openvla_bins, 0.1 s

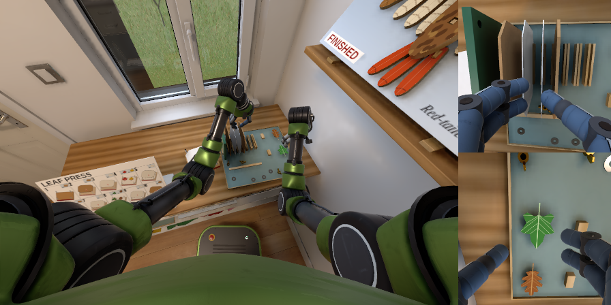R 336 -55 825, -7 50 86, -94 27 -23, 54, tips 0 -36 145, 12 35 147, -12 35 146. L 48 -138 766, -13 42 90, 99 -4 16, 12, tips 0 15 146, 12 -14 147, -12 -14 146. Base. Head 1 59. Camera 1597, 0 -52 -85

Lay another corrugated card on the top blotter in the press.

128 128 128 128 128 128 111 128 128 128 128 128 128 128 128 128 129 128 130 126 128 127 25 128 128 128 128 128 128 128 128 128 128 128 128 128 128
